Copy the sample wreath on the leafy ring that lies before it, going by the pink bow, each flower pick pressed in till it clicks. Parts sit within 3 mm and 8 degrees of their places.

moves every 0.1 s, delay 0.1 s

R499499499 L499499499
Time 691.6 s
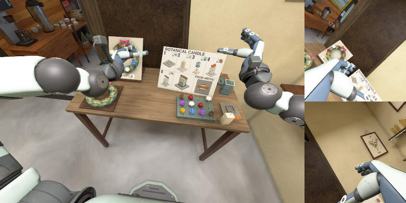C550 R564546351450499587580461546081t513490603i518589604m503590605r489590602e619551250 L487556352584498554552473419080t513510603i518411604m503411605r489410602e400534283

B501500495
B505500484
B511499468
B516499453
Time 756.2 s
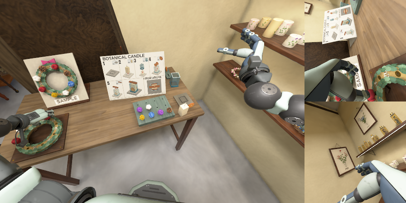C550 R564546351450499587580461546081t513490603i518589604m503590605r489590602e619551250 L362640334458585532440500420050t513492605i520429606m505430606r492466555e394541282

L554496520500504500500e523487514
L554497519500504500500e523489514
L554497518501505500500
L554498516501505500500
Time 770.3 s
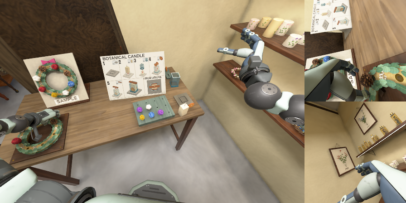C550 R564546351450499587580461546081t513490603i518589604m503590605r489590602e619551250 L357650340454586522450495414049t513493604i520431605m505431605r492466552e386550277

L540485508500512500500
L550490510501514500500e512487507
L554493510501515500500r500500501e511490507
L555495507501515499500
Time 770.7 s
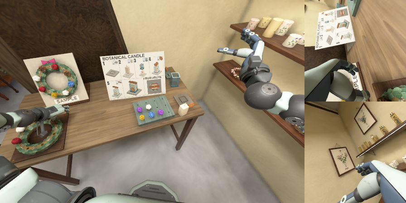C550 R564546351450499587580462546081t513490603i518589604m503590605r489590602e619551250 L374644344459586530436496423050t513492604i520430605m505429605r492466555e391543279

L555496506501515499500
L555497505501515499500
L556497505500515500500
L556498504500514500500
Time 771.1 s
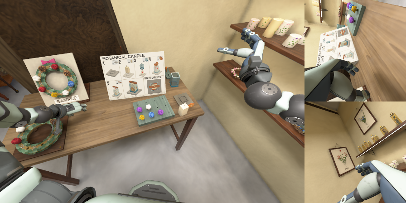C550 R564546351450499587580461546081t513490603i518589604m503590605r489590602e619551250 L398643347467586539421497439050t513492604i520430605m505429605r492466556e397539283

L555498503501514499500
L555498502501514499500e513499513
L555498501500515499500
L555499500500515499500
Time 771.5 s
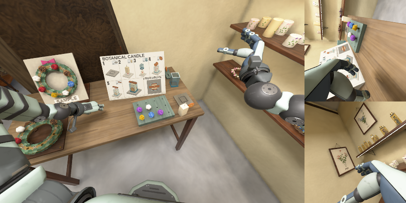C550 R564546351450499587580461546081t513490603i518589604m503590605r489590602e619551249 L421643349476586546410498457050t513492604i520430605m505429605r492466556e403537289

L555500500501514499500
L555499499501514500500
L555499498501514500500
L555500497501514499500
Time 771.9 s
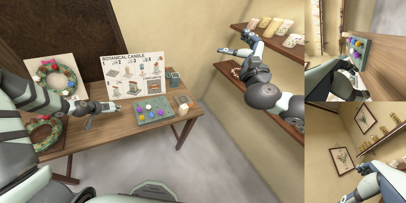C550 R564546351450499587580462546081t513490603i518589604m503590605r489590602e619551249 L442643350485586550403499474050t513492604i520430605m505429605r492466556e412537296

L554502496501514499500
L554503496500514499500
L552503495500514500500
L545505494501513500500
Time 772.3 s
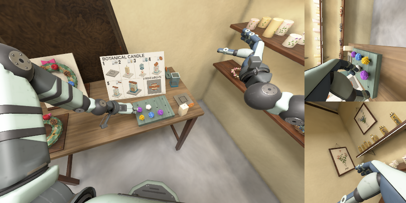C550 R564546351450499587580462546081t513490603i518589604m503590605r489590602e619551249 L468644348498585552400500497050t513492604i520430605m505429605r492466556e424538303

L536506494501510499500
L523507495500507499500
L513507497500504499500
L505505498
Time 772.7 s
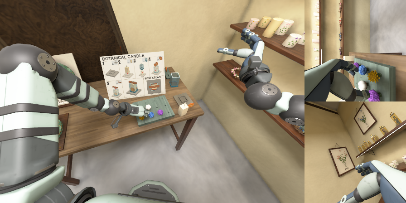C550 R564546351450499587580462546081t513490603i518589604m503590605r489590602e618551249 L482647347505585552400500510050t513492604i520430605m505429605r492466556e433541307

hold
L499500499
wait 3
L498499500
L497500500
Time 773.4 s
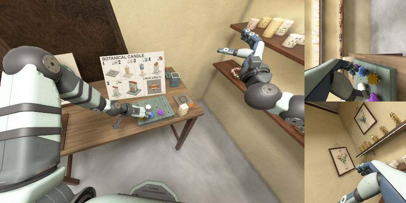C550 R564546351450499587580462546081t513490603i518589604m503590605r489590602e619551249 L483648346506585552401501511050t513492604i520430605m505429605r492466556e434543308

hold
hold
hold
L499506499t500496500i499503500m500503500
L499514499t500495500i499505500m500505500
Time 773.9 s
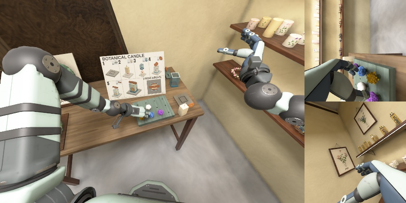C550 R564546351450499587580462546081t513490603i518589604m503590605r489590602e619551249 L482648347506585552401501511050t513492604i520430605m505429605r492466556e433543308

L499519500t500495500
L499518500t500495500i500505500m500505500
L499514499t500496500i500505500m500505500
L499509498t500496500i500505500m500505500
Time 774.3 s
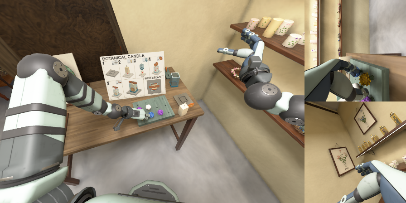C550 R564546351450499587580462546081t513490603i518589604m503590605r489590602e619551249 L482654347506585552401501510041t513488604i520434605m505433605r492466556e434549311

L499504499t500496500i500506500m500505500
Lt500496500i500506500m500505500
Lt500498500i500501500m500501500
Lt501491498i500503499m500503499r500500499
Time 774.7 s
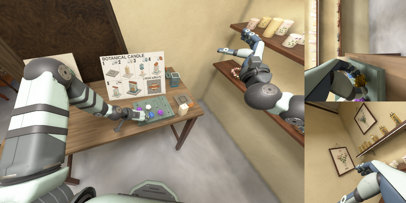C550 R564546351450499587580462546081t513490603i518589604m503590605r489590602e619551249 L482658347506585552401501511032t513484605i520441606m505439605r492466556e434551312

Lt501484496i499506498m500505498r500500497
Lt501483496i499508498m500507498
L500499499t501483496i499510498m499509497
L500493499r500500498
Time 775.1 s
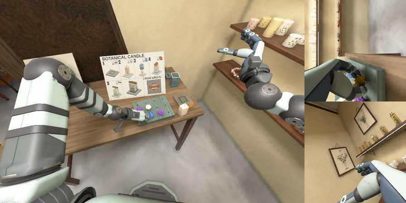C550 R564546351450499587580462546081t513490603i518589604m503590605r489590602e619551249 L482658347506585552401500511029t513482604i520440605m506439605r492466553e434551312

L499485499r500500498e496488494
L493477499500499501500t501488498i499507499m500506499r500500498e492481490
L485473500500497501500r500500498e489477487
L468478500501493500500r500500498e480481485
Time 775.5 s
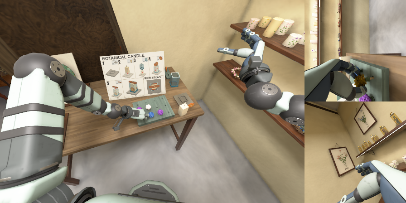C550 R564546351450499587580462546081t513490603i518589604m503590605r489590602e619551249 L481652347505585552401500510029t513482604i520441606m505440605r492466551e432546310

L452486499500490500500i499506498m500506498r500499498
L444491498500488499500
L443493496500488499500
L444495494500488500500r500499499
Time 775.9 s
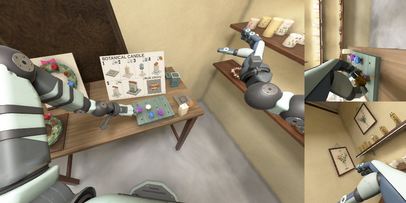C550 R564546351450499587580462546081t513490603i518589604m503590605r489590602e619551249 L464645347499585553400500497029t512483604i520441605m505440605r492465549e421540303

L445496493500488500500
L445497491500488500500
L445497490500488501500
L445497489500488500500
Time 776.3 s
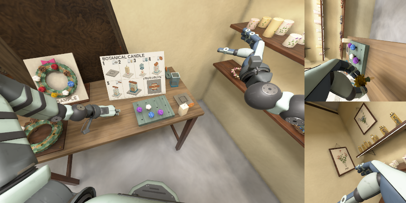C550 R564546351450499586580461546081t513490603i518589604m503590605r489590602e619551249 L440643344490585552402500480029t512483604i520441605m505440605r492465548e408538294

L445497488500488500500
L445498486500488500500
L446497485500488500500
L447498484500488501500
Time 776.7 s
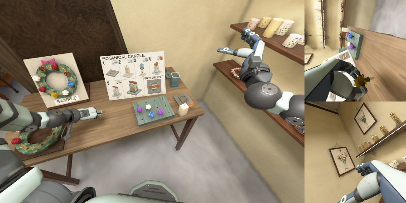C550 R564546351450499586580461546081t513490603i518589604m503590605r489590602e619551249 L417642339481585549407500463029t512483604i520441605m505440605r492465548e399537284

L447498483500488501500
L447498482500488500500
L447499481500488500500e491504491
L448499480500487500500e493505494
